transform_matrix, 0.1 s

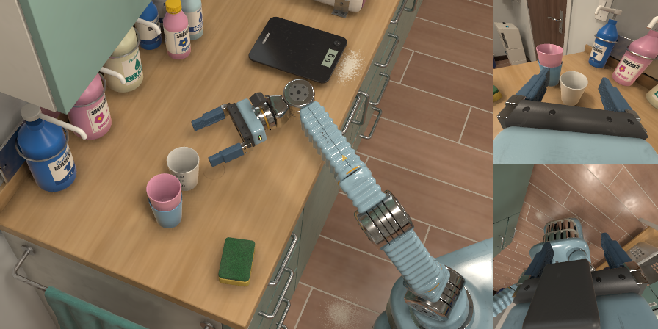R 425 -202 908, 0 0 -100, 0 -100 0, 94. L 433 636 1025, -3 98 -17, 100 3 0, 94. Camera -477 883 2303, 53 -20 -82, -36 -93 -1
right matrix: 1.000 0.000 -0.002 0.425 0.000 -1.000 -0.001 -0.202 -0.002 0.001 -1.000 0.908; gripper: 0.094
left matrix: -0.001 1.000 -0.031 0.433 0.170 0.031 0.985 0.636 0.985 -0.005 -0.170 1.025; gripper: 0.094

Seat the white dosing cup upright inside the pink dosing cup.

right matrix: 1.000 0.000 -0.001 0.425 0.000 -1.000 0.000 -0.202 -0.001 0.000 -1.000 0.908
left matrix: 0.000 1.000 -0.031 0.433 0.171 0.031 0.985 0.651 0.985 -0.005 -0.171 1.013
